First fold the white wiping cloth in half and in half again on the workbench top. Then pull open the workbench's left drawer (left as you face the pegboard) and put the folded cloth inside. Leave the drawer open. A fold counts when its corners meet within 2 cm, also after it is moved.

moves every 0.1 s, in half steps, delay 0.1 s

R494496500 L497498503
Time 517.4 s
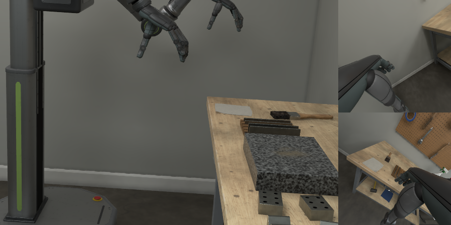C516 R499580700500600500600500498114t518487647i525624648m505625649r485625645l467623622e401492668 L568580903500600500400500502114t518513647i525376648m505376649r485375645l467377622e484583927

Rm500498500
Ri497500500m500477498r500488501l500497501
Ri495500500m500448482r500451492l502474508
Ri494500499m502436454r502430465l507437495
Rm503453449r503440437l509428462
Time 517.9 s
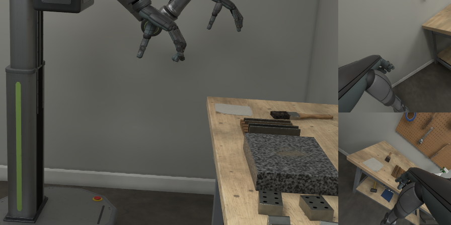C516 R499581700500600500600500498099t518487647i521623648m504585639r485591642l468606628e401492668 L568580903500600500400500502114t518513647i525376648m505376649r485375645l467377622e484583927

Rm502480464r503472444l506453446
Rl502486457
Rm500499492l499502481
R494494502i499501500m500500494l500501493
R503492503t500503501i499498500l501501496
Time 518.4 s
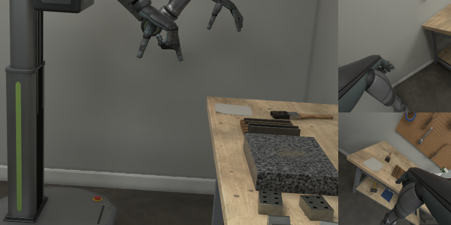C516 R499581700500600500600500498080t518487647i519619649m507552591r488547579l474546574e401492668 L568580903500600500400500502114t518513647i525376648m505376649r485375645l467377622e484583927

R516492506t500507501i500494500l501500498
R527490513t500510501i500491500 L498498501
R535492516500498500500t500511500i500490499
R544490518t500510500i500490500
R558490524499496498500t500510500i500490498
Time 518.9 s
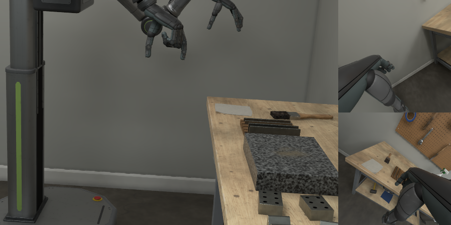C516 R505579701500600500600500498060t518501648i518606649m507552588r488547579l475546571e401514666 L568580903500600500400500502114t518513647i525376648m505376649r485375645l467377622e484583927

R570488527t500510499i500490492
R580486531499496498500t500510495i500490486
R594484534500496500500t500511488i501491483
R608482540500496500500t500511483i501491488
R622480544499494498500t501508485i502491494
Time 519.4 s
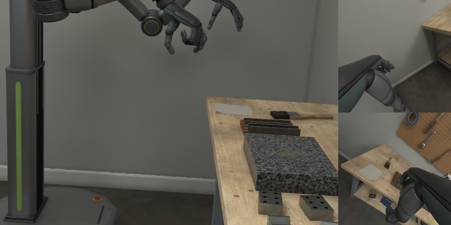C516 R523577707500600501600500501034t519519637i519589631m507552588r488547579l475546571e420546673 L568580903500600500400500502114t518513647i525376648m505376649r485375645l467377622e484583927

R634478550498494496500t501508491i501490499
R643476553498494496500t501509497i500495500
R648476553498494496500t501510499i500495500
R645476550498494496500
R637478547498494494500t500500499i500497500
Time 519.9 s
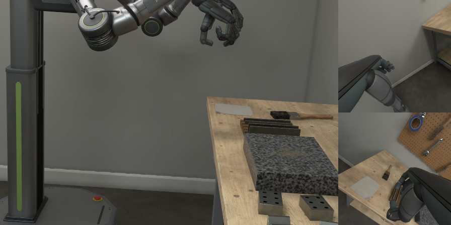C516 R549573716501600501600499505017t520531628i520580630m507552588r488547579l475546571e448561690 L569580903500600500400500502114t518513647i525376648m505376649r485375645l467377622e484583927

R617480542t500500498i501493497m500500498r500501498l500500499
R592484533498498494500t500497500i500499500m500500501r500501500l501500500
R560488520498498496500t501502501m500500501
R530492509t500504500i500498500m500500501r500500499l500500499
Rt501511497i502490496m500500497r500500496l500500497 L496498502
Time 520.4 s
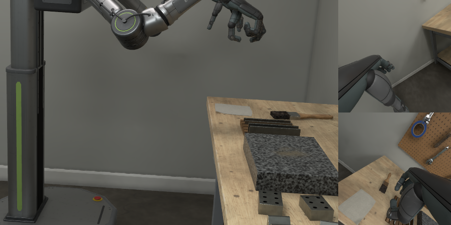C516 R571570724502600501600498509014t520532628i521577629m507551588r488548579l475546571e472562708 L569580903500600500400500502114t518513647i525376648m505376649r485375645l467377622e484583927

R500498500t500501500i500501500m500501500r500499500l500500501
Rm500500501r500500502l500500501
hold
Rm500500501
hold
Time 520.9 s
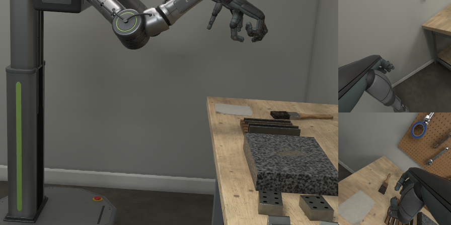C516 R571570724503600500600497509013t520534628i521578629m507552588r488548579l474546571e472562708 L568580903500600500400500502114t518513647i525376648m505376649r485375645l467377622e484583927

R496496502
R494494500
hold
hold
R497496503
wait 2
R497500503 L497502503
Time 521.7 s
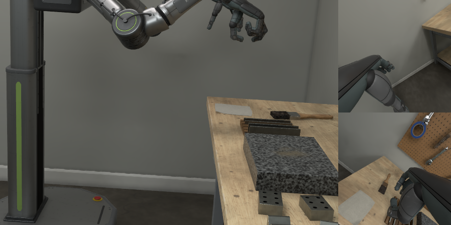C516 R571570723503600500600497509013t520534628i521578629m507552589r488548579l474546571e472562708 L568580903500600500400500502114t518513647i525376648m505376649r485375645l467377622e484583927

R496508502e507512506 L496510502e502510499
R496522502e507526506 L496522502e502524499
R498538501e507542506 L498538501e504540498
R498552501e505554507 L499552503e501550497
R499564503e503562507 L499566503e497560497
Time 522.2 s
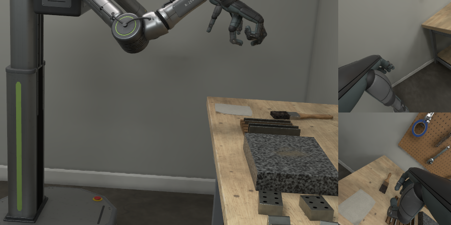C516 R571576723503600500600497509013t520534628i521578629m507552589r488548579l474546571e472567708 L568586903500600500400500502114t518513647i525376648m505376649r485375645l467377622e484589927

R499564503e503564507 L497566503e497562497
R497562503e503564507 L496564502e497562497
R496556502e505560507 L496558502e501558497
R496554502e505558507 L496556502e501556497
R498554501e505556507 L499556503e501554497
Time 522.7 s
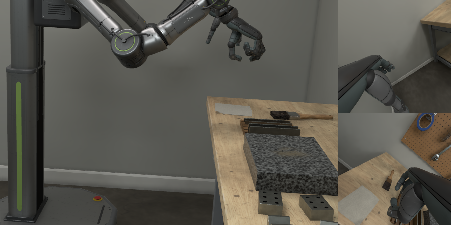C516 R571588724503600500600497509013t520534628i521578629m507552589r488548579l474546571e472578708 L568598903500600500400500502114t518513647i525376648m505376649r485375645l467377622e483599927

R498550501e507554506 L499552503e502552499
R498550501e507554506 L499550503e504552498
R497550503e507556506 L496552502e504554498
R496552502e507556506 L496554502e502556499
R497554503e505558507 L496556502e501556497
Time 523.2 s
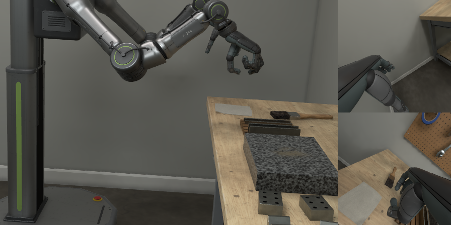C516 R571600724503600500600497509013t520534628i521578629m507552589r488548579l474546571e472591708 L568611903500600500400500502114t518513647i525376648m505376649r485375645l467377622e483613927

R498552501e505556507 L498554501e501554497
R498552501e505556507 L498552501e502552499
R498544501e507552506 L499546503e506550500
R497534503e510544504 L499536503e509542501
R497518503
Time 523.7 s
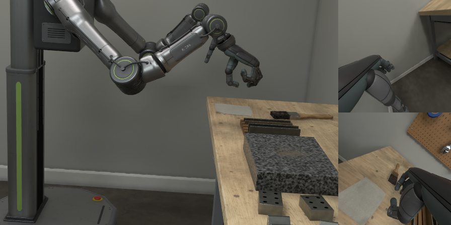C516 R571611723503600500600497508013t520534628i521578629m507552589r488548579l474546571e472602708 L568621903500600500400500502114t518513647i525376648m505376649r485375645l467377622e483624927

hold
hold
R496498502 L496500502
hold
hold
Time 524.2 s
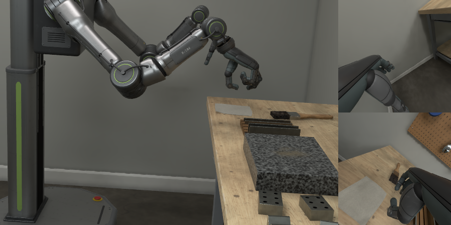C516 R571612724503600500600497508013t520534628i521578629m507552589r488548579l474546571e472604708 L568622903500600500400500502114t518513647i525376648m505376649r485375645l467377622e484625927

hold
R510514520500508500500
R522530538500518500500
R538548560500528500500
R545560572497532499500
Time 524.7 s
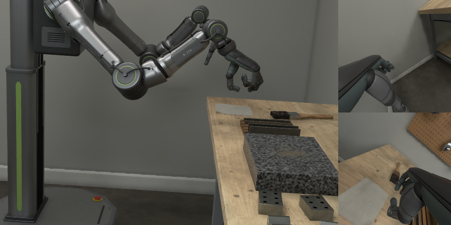C516 R574616728503600501600497501013t520534628i521578629m507552589r488548579l474546571e475607714 L568622903500600500400500502114t518513647i525376648m505376649r485375645l467377622e484625927

R543568573497530499500
R536570565497526499500
R523564545
R512550528
R503532512
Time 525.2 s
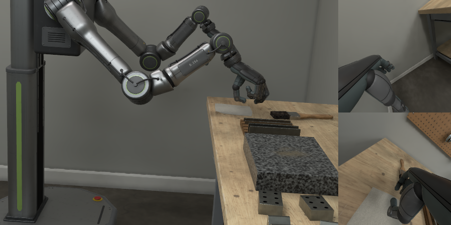C516 R581630739503600499599497485013t520534628i521578629m507552589r488548579l474546571e479617731 L568622903500600500400500502114t518513647i525376648m505376649r485375645l467377622e484625927

hold
hold
L498498501
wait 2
R498500501
R500504500
R500510500
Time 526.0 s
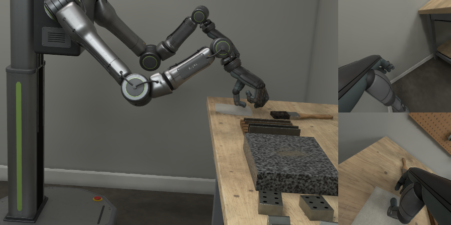C516 R581632740503600499599496485013t520534628i521578629m507552589r488548579l474546571e479618732 L568622903500600500400500502114t518513647i525376648m505376649r485375645l467377622e484625927

R500512500
R500512500
R500512500
R500512500
R498514501
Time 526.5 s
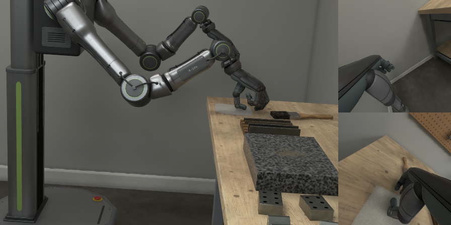C516 R582635740503600499599496485013t520534628i521578629m507552589r488548579l474546571e478619733 L568622903500600500400500502114t518513647i525376648m505376649r485375645l467377622e484625927

R498514501
R498496501
hold
hold
hold
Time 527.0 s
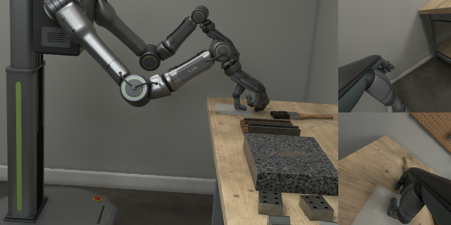C516 R582635740503600499599497485013t520534627i521578629m507552589r488548579l474546571e478619733 L568622903500600500400500502114t518513647i525376648m505376649r485375645l467377622e484625927

Rt501499501
hold
Rt500503500i500497500
Rt500505500i500495500
hold
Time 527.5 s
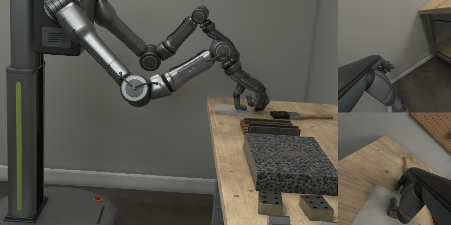C516 R582635740503600499599497485010t521536628i521576630m507552589r488548579l474546571e478619733 L568622903500600500400500502114t518513647i525376648m505376649r485375645l467377622e484625927

Ri501495500
Ri501495500
Rt500501500i501495500
Rt500502500i500495500
R498500501t500503500i500495500
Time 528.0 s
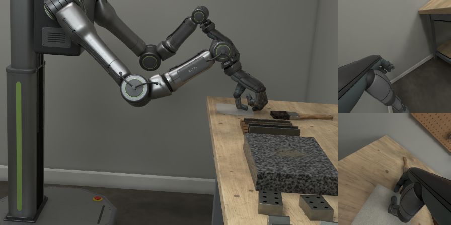C516 R582635740503600499599496485003t521539628i522569630m507552588r488548579l474546571e478619733 L568622903500600500400500502114t518513647i525376648m505376649r485375645l467377622e484625927

R498502501t500504500i500495500
R498504501t500504500i501495500
R498506501t500504500i501495500
Rt500504500i501495499
R496504502t500504500i500496499
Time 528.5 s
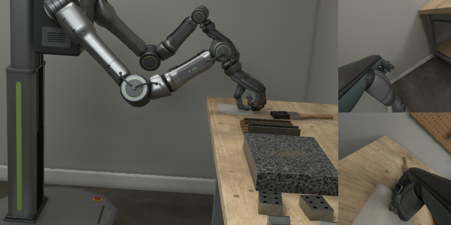C516 R582635740504600499599496485000t521545628i523562630m507552588r488548579l474546571e478619733 L568622903500600500400500502114t518513647i525376648m505376649r485375645l467377622e484625927

Rt500500501i500496499
Rt500501499i500498499r500500499
R497504499t501503498i501496498m500500497r500500497l501500498
Rt501506497i501494497m500500496r500500496l501501497
hold
Rm500500496r500500496l501501497
Rm500500496l501501497
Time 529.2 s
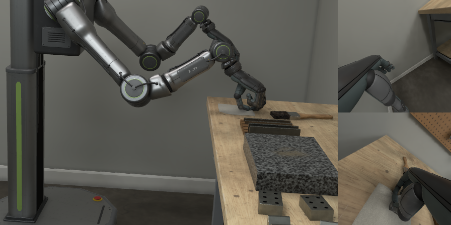C516 R582635740504600499599496485000t521545627i523562629m507552585r488548575l475547568e478619733 L568622903500600500400500502114t518513647i525376648m505376649r485375645l467377622e484625927

Rm500500496r500500497
Rm500500496r500501497l500500497
Rm500500496r500501497l500500497
Rr500501497
R496500500500500496500m500500497r500501497l500501498
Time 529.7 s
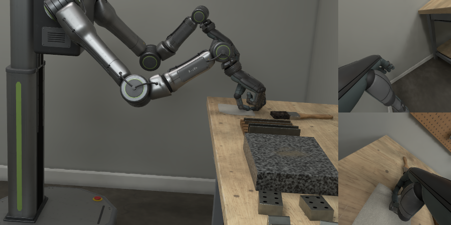C516 R582635740504600499599496485000t521545627i523561629m508552578r489549570l475548563e478619733 L568622903500600500400500502114t518513647i525376648m505376649r485375645l467377622e484625927

R486486502499500481500m500501497l500501498
R475470502495498463500r499501498
R462458503493498447500i501494497m500501499r499501498l500501499
R457454505492496438500r499502499
R450458506491496437500
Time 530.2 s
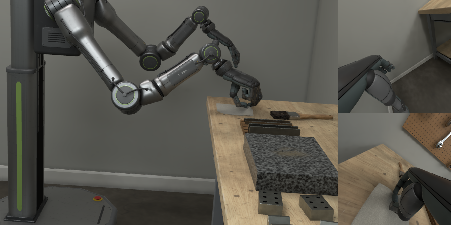C516 R579631740524597497596476486000t521545628i523561630m508553575r488550567l474549561e470625730 L568622903500600500400500502114t518513647i525376648m505376649r485375645l467377622e484625927

R450466506492494434500
R448472506492494434500
R445480508492494434500
R432490509494492440500
R420502510495490448500
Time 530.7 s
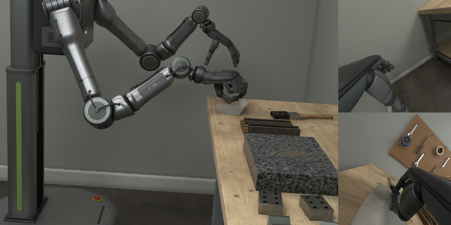C516 R570624741567574493573433492000t521545628i523561630m508553575r488551567l474550560e442643728 L568622903500600500400500502114t518513647i525376648m505376649r485375645l467377622e484625927

R419514508497488467500
R431522507498490486500
R457518505
hold
R492502501
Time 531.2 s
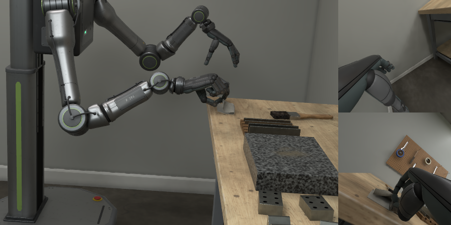C516 R559626742577564496564423497000t521545628i523561630m508553575r488551567l474550560e425648727 L568622903500600500400500502114t518513647i525376648m505376649r485375645l467377622e484625927

hold
hold
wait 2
Ri501495497
Rt500500499i500503499m500499503r500498503l501499502
Rt500492500i499513500m500499509r500498505l501498506
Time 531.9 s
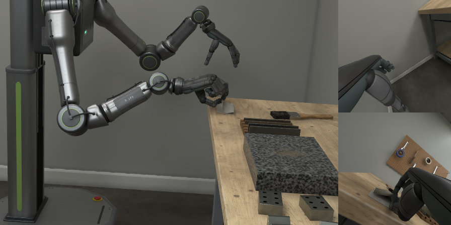C516 R558627742577564497564423497000t521545628i523562629m508553575r488551567l474550561e424648727 L568622903500600500400500502114t518513647i525376648m505376649r485375645l467377622e484625927

Rt500488501i498517500m500499508r500498506l501497509
Ri498514501r500499505
Rm500500506l500499505
Rt499494501r500500502
Rr500500502
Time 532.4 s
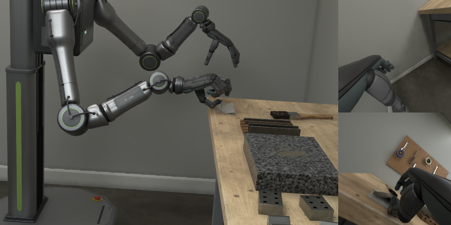C516 R558626742577564497564423497011t521536627i521579630m508552587r488548575l474546570e425648727 L568622903500600500400500502114t518513647i525376648m505376649r485375645l467377622e484625927

R496502500t500494501r500500502
Rt500493501r500500502
R487498499500500500500r500500502
R472484501501498502500t500493502
R463470500499494507500t500493502
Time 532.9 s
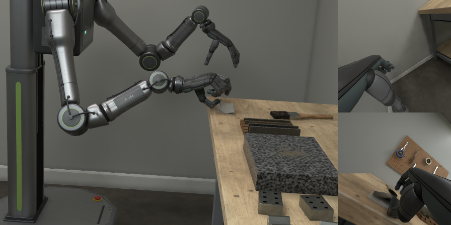C516 R557625742576565497565424497015t521533627i520579630m508552588r488548578l474546571e424647726 L568622903500600500400500502114t518513647i525376648m505376649r485375645l467377622e484625927

R470456500494482522500
R478448500489472535500t500501500
R495450504482460544500t500504499
R508458510475454549500t500504499
R524468516468446548500
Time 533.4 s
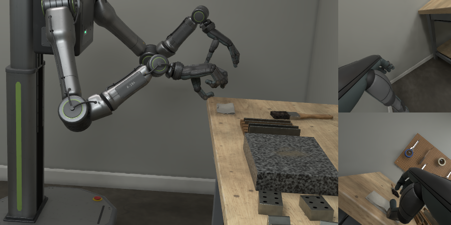C516 R553618743560580504578440517016t520531628i520579630m508552588r488548578l474546571e432633707 L568622903500600500400500502114t518513647i525376648m505376649r485375645l467377622e484625927

R538476523462442544500
R546484528460438540500t500501500
R552488532459436537500
R551490533459436537500
R551492533460438534500
